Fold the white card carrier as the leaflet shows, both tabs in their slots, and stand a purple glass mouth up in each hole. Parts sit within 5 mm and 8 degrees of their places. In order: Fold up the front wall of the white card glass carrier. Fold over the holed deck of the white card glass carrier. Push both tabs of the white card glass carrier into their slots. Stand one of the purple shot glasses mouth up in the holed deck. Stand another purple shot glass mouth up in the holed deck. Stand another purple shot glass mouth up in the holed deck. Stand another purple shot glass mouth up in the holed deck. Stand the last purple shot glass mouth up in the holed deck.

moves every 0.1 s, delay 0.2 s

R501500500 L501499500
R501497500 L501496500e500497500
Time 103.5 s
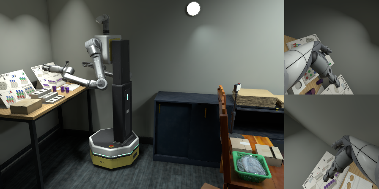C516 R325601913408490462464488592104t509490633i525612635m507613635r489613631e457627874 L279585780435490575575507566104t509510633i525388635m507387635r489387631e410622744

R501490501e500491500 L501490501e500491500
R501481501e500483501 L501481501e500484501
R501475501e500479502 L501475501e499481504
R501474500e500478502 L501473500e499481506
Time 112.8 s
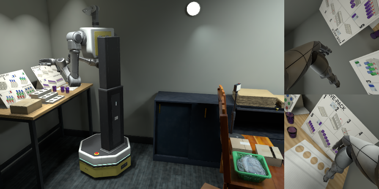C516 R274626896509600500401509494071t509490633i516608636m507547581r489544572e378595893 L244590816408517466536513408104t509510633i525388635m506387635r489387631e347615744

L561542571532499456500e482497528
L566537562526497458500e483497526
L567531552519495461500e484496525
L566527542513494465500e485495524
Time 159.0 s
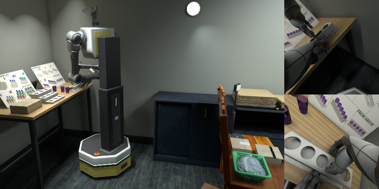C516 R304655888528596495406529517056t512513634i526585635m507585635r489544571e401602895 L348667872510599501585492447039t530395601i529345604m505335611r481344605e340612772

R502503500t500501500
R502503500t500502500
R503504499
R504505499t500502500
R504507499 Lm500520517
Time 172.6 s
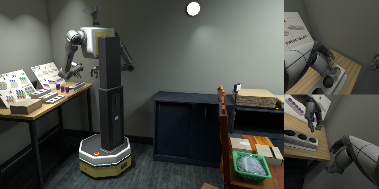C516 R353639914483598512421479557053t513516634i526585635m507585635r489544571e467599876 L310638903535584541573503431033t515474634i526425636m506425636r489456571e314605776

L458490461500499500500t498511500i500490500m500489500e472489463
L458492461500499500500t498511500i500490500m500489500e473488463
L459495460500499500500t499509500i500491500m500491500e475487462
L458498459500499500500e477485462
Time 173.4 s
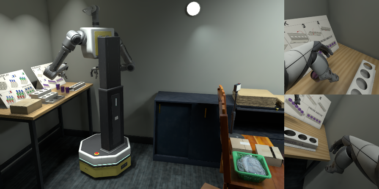C516 R353639914483598512421479557053t513516634i526585635m507585635r489544571e467599876 L276632870534584542575504434078t511496634i526402635m507402635r489456571e294596744

L460510462500498501500e486480472
L465511467e489483478
L473510474500499500500
L485506485
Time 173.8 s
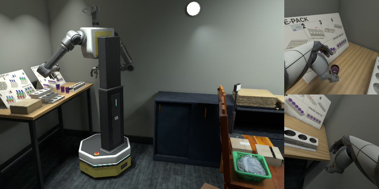C516 R352639914483598512421479557053t513516634i526585635m507585635r489544571e467599876 L259635853533584543576503435078t511496634i526402635m507402635r489456571e287588730

hold
L501500499
hold
hold
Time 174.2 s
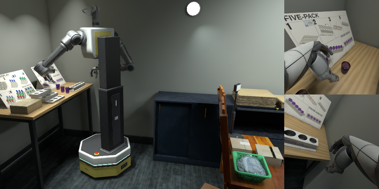C516 R352639914483598512421479557053t513516634i526585635m507585635r489544571e467599876 L251638846533584544576503436078t511496634i526402635m507402635r489456571e285584726

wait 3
L502499500
hold
hold
L501499500
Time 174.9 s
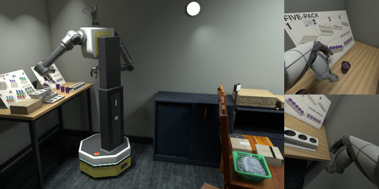C516 R352639914483598512421479557053t513516634i526585635m507585635r489544571e467599876 L252638846533584543577503436078t511496634i526402635m507402635r489456571e285584726

hold
L502500501i500502500m500502500
L508506508t501496500i500505500m500505500
L515513517t501493500i500508500m500508500
L519519523t502490500i500510500m500510500
L519522523t501491500i500505500m500505500
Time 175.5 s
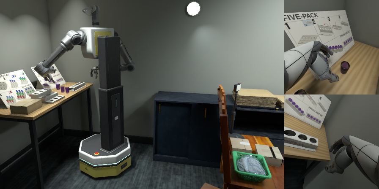C516 R352639914483598512421479557053t513516634i526585635m507585635r489544571e467599876 L253639848533584543577503436075t511496634i526404635m507404635r489456571e286585727

L516522518t501497500i500504500m500504500
L511520512t500502500i500501500m500501500
L506514506t500494499i499505499m500505499r500500499
L504508503t500499500i500501500m500501500r500501500
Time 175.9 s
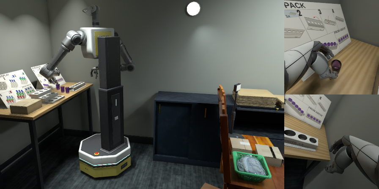C516 R353639914483598512421479557053t513516634i526585635m507585635r489544571e467599876 L260648857533584543576503436057t513485634i526413635m506412635r489456571e292593736

L502503501t500497500i500502500m500502500r500501500
L501501500t500501500i500499500m500499500r500500501
Li500499500
hold
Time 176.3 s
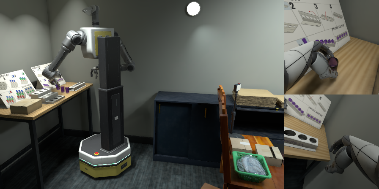C516 R352639914483598512421479557053t513516634i526585635m507585635r489544571e467599876 L262653859533584543576503436053t513484634i526415635m506415635r489457571e295596739

hold
hold
hold
L500498499
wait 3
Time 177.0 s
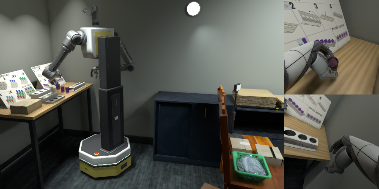C516 R353639914483598512421479557053t513516634i526585635m507585635r489544571e467599876 L262653859533584543577503436053t513484634i526414635m506415635r489457572e295596739

Lt501497500i500503500m500503500
Lt501493500i500507500m500506500
Lt502490500i500510500m500509500
Lt502490500i500510500m500510500
Lt500491498i499504499m500504499r500500498
Lt502477493i498511497m500509496r500500497
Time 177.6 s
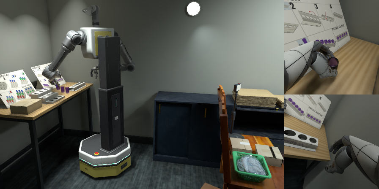C516 R353639914483598512421479557053t513516634i526585635m507585635r489544571e467599876 L261653859533584543577503436041t514478634i526421635m506421635r489457572e295596739

Lt504462485i498518494m500516493r500500497
Lt504461484i498521494m499518493r500500497
Lt504460484i498524493m499520493r500500497
Lt504461484i497524493r500500497
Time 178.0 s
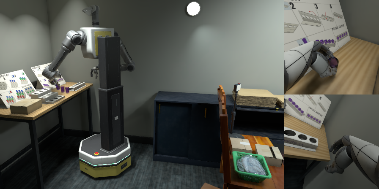C516 R353639914483598512421479557053t513516634i526585635m507585635r489544571e467599876 L261653859533584543577503436033t515473633i525423635m507424634r489457569e295596739

Lt504461484r500500497
Lt504462485i497521494m500517494r500499497
Lt503465487i497519495m500515495r500499497
Lt502469489i497517495m500513495r500499497
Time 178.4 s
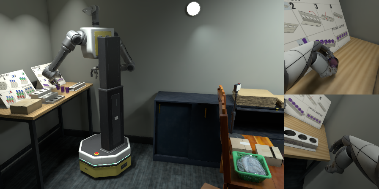C516 R353639914483598512421479557053t513516634i526585635m507585635r489544571e467599876 L261653859533584543577503436032t515473633i526424635m506426634r490457565e295596739

L501490500t502472491i497516496m500512496
L503472501t502474492i498515496m500511496r500499498
L512461507t501475492i498514496
L526462517500501500500t501476493m500510497r499498499e497499508
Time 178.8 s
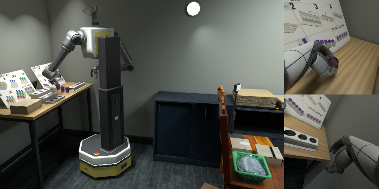C516 R353639914483598512421479557053t513516634i526585635m507585635r489544571e467599876 L262652859533584543577503436033t515473634i526424635m506425635r489455562e295596739

L538469526500502500500t501473492i498515496m500511496
L543476531500502500500t502469489i498517495m500513495
L546483532500502500500t502467489m500514495
L546487532500502500500t502466488i498518495
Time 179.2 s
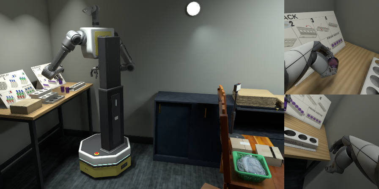C516 R353639914483598512421479557053t513516634i526585635m507585635r489544571e467599876 L271637866533584543576504435033t515474634i525424635m506425635r489453560e294596741

L547491532500502500500t503465487i498519495m500515494e518511532
L547495531500502500500t502466487e520510533
L548499532t502466488i498518495e523510534
L548504532501502500500t502467488
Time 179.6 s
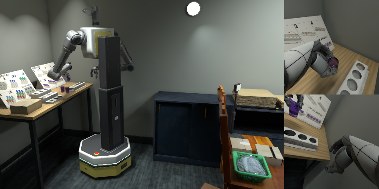C516 R353639914483598512421479557053t513516634i526585635m507585635r489544571e467599876 L290631880534584542574503433032t515473634i526424635m507425635r488453560e301601754

L543508533t502468489m499514495
L535512533500501500500t502469489i497517495m499513495
L525515531500501500500t502470490i497516496
L514516529t502471491m499512496
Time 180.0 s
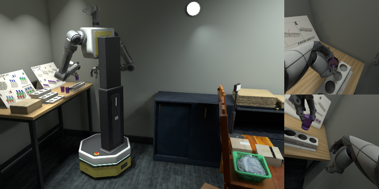C516 R353639914483598512421479557053t513516634i526585635m507585635r489544571e467599876 L309633895535584541573504431032t515473634i527424635m507425635r488453560e312605768

L506512520t502471491
L502505509t502472491i498516496
Lt501472491
Lt501472491i498515496
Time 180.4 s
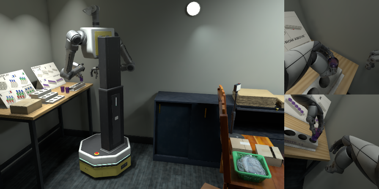C516 R353639914483598512421479558053t513516634i526585635m507585635r489544571e467599876 L316640907536584540572503430033t515473634i526424635m506425635r488453560e319605780

Lt501472491i498516496
Lt501471491
Lt501471491
Lt501471491
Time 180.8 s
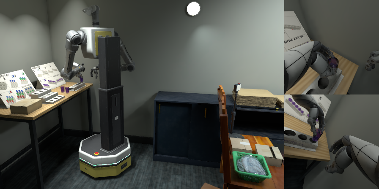C516 R353639914483598512421479557053t513516634i526585635m507585635r489544571e467599876 L316640908535584541572503431032t515473634i526424635m506425635r488453560e319605781

L499501498t501472491
L499510498t501472491m500512496
L498521498t501472491i497515496e502501500
L499525498t501472491e503501501
L500525498t501472491
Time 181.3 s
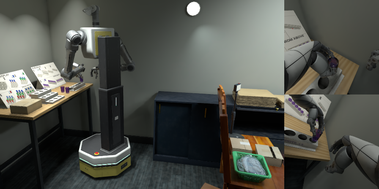C516 R353639914483598512421479557053t513516634i526585635m507585635r489544571e467599876 L315642908535584541572503431032t515473634i527424635m506425635r488453560e320605781

L501520500t501470490i498516496m500514495
L500512499t501469489
L500505498t501469489
Lt501470489
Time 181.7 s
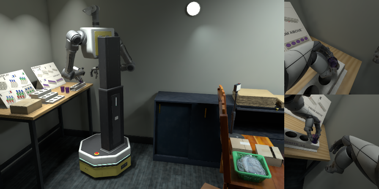C516 R353639914483598512421479557053t513516634i526585635m507585635r489544571e467599876 L315652908536584541572503431032t515473634i526425635m506425635r488453560e322606781

Lt501470490
Lt501471490
Lt500478494i497512497m500510497
L501504497t500492498i499504499m500504499
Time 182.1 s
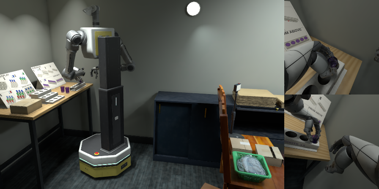C516 R353639914483598512421479557053t513516634i526585635m507585635r489544571e467599876 L315652908535584541572504431031t515473633i527425635m507425635r488453560e322606781

Lt500501500i500499500m500499500
L501504496
L501503496
Lt500500499i500499500m500499501
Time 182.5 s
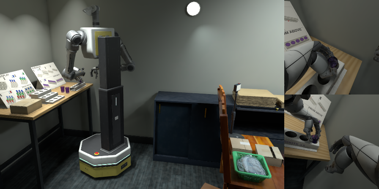C516 R353639914483598512421479557053t513516634i526585635m507585635r489544571e467599876 L315652908535584541572504431035t515474633i527423635m507424634r488453560e322606781

L500500497t500502500i500497500m499497501
L497489493t499507500i499494500m499493501r500501503
L493475489t498510501i499490500m499488501r501503507
L490465486t498511501i499490500m500488500r501503507
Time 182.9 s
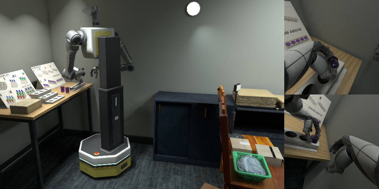C516 R353639914483598512421479557053t513516634i526585635m507585635r489544571e467599876 L316652907535584541572504431039t514476633i527420636m507422635r488453560e322606781

L487465480500501500500t498511500i499490500m500489500r500502507e474495483
L482471470500503499500t498511500i500491500m500490500
L477477460500504499500t499509500i500492500m500493500r500500503
L474483453500505500500
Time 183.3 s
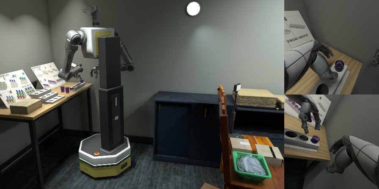C516 R353639914483598512421479557053t513516634i526585635m507585635r489544571e467600876 L311639900535584541572504430066t512489634i526408636m506407635r489457569e316606775

L473487450500506500500
L474490450499506499500e465481452
L474492450499506499500e466477452
L473494450500506499500e469475451
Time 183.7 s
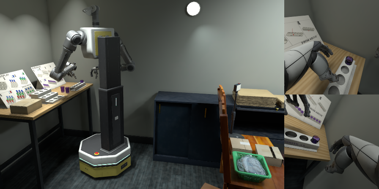C516 R353639914483598512421479557053t513516634i526585635m507585635r489544571e467599876 L301633881538584539567504426079t511497634i526401636m506401635r489457571e304603757

L473497450500505500500e472473451
L473499449500505500500e475469452
L473501449500506499500
L473504450500506499500
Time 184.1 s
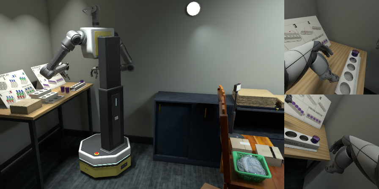C516 R353639914483598512421479557053t513516634i526585635m507585635r489544571e467599876 L290631860540584536561504421079t511497634i526401636m506401635r489457571e292593736

L473507451499505500500
L474509451499505500500
L475510453500505499500
L477510459500504499500
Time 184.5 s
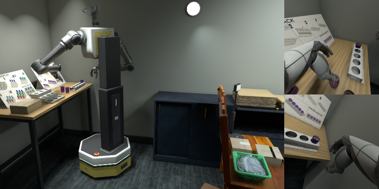C516 R352639914483598512421479557053t513516634i526585635m507585635r489544571e467599876 L279633839543584532555504416079t511497634i526401636m506401635r489457571e284579717

L482509468500503500500
L491505482
L498502494499501500500
hold
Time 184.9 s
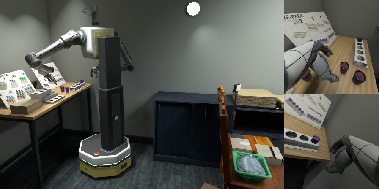C516 R352639914483598512421479557053t513516634i526585635m507585635r489544571e467599876 L271638823545584530550504414079t511497634i526401636m506401635r489457571e278563708

hold
hold
hold
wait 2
L502499500
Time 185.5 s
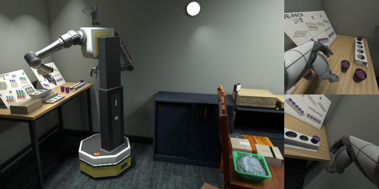C516 R352639914483598512421479557053t513516634i526585635m507585635r489544571e467599876 L271638823546584529550503413079t511497634i526401636m506401635r489457571e277561707

hold
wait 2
L510506507t500497500i500503500m500504500
L520514515t501494500i500506500m500507500
L526519519t502491500i500509500m500510500
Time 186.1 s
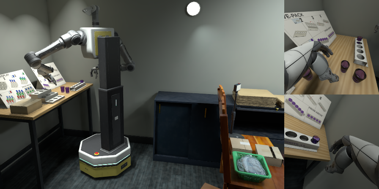C516 R352639914483598512421479557053t513516634i526585635m507585635r489544571e467599876 L271638823546584529550503413079t511497634i526401636m506401635r489457571e277561707

L527521519t502490500i500510500m500505500
L522522514t501496500i500504500m500505500
L515521509t501497500i500504500m500504500
L509516505t500497500m500503500
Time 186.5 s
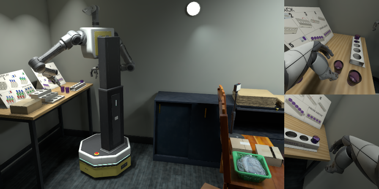C516 R352639914483598512421479557053t513516634i526585635m507585635r489544571e467599876 L280645830546584529550503413061t512488634i526411636m506410635r489457571e284574712

L506509503t501485498i499508499m500507498r500500498
L503504501t500499500i500501500m500501500r500500501
Lr500500501
L501499499
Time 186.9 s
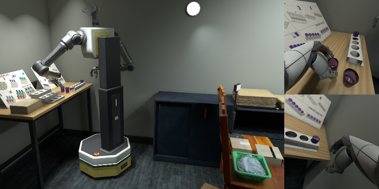C516 R352639914483598512421479557053t513516634i526585635m507585635r489544571e467599876 L284652833546584529550503413049t513481634i526416635m506415635r489456571e288581715

hold
Li500499500
hold
Lt501496500i500504500m500503500
Lt501493500i500508500m500507500
Lt502490500i500511500m500510500
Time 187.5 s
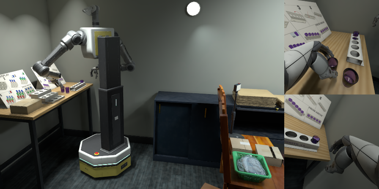C516 R352639914483598512421479557053t513516634i526585635m507585635r489544571e467599876 L284653833546584529550503413053t513484634i526415636m506415635r489457571e288581715

Lt502490500i500506500m500506500
Lt500497500i500506500m500505500
Lt500494499i499505499m500504499r500500499
Lt502477493i498513496m500512495r500500497
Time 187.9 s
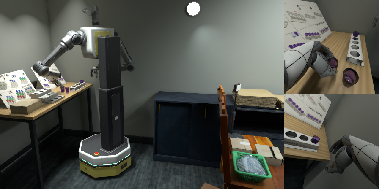C516 R352639914483598512421479557053t513516634i526585635m507585635r489544571e467599876 L284653833546584529550503413036t514475634i526424636m506423636r489457571e288581715

Lt504461485i498519493m500518492
Lt504460484i498519493m499518492r500500497
Lt504459484i497521494m499520493r500500497
Lt504461484i497520494r500500497
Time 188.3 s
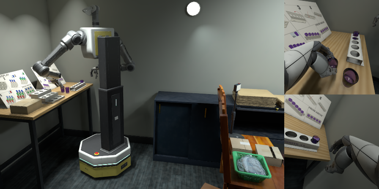C516 R352639914483598512421479557053t513516634i526585635m507585635r489544571e467599876 L284653833546584529550503413032t515474634i526427635m507425635r489456569e288581715

Lt504463485i497519494m500519493r500500497
Lt503468489i498517495m500516494r500499497
Lt502473492i498515496m500514495r500499497
L501490500t501477493i499513497m499512496r500499497
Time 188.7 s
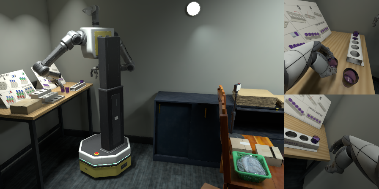C516 R352639914483598512421479557053t513516634i526585635m507585635r489544571e467599876 L284653833546584529550503413032t515473634i526426635m507425635r489456565e288581715

L501474501t501480494i498511497m499511496
L506464509500499500500t501482495i498510498m500510497r500499498
L514463522500496500500t501480495
L520470534500494500500t502473492i499514496m500513495r500498499
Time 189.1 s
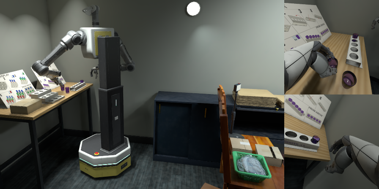C516 R352639914483598512421479557053t513516634i526585635m507585635r489544571e467599876 L284646834545584529550503414033t515474634i526426635m506425635r489455561e288580714

L523476541501494500500t502470491i498515496m499514495
L526482545501493500500t503469490i498516495m499516494e518531538
L527487546500493500500t503468490m499516495e521532543
L527492546500493500500t503469490e526531547
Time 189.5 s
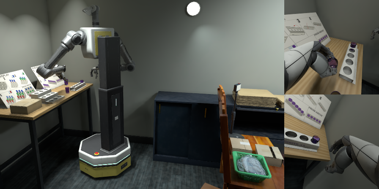C516 R353639914483598512421479557053t513516634i526585635m507585635r489544571e467599876 L292634849543584533557503418032t514474634i526427635m507425635r489453560e292588721

L527495546500492501500t502469490i498515496m500515495e529528548
L527498545500492501500t502470491i498514496m500514495
L527503545501492501500t502472491
L524508544501493500500t502473492i498513497m500513496
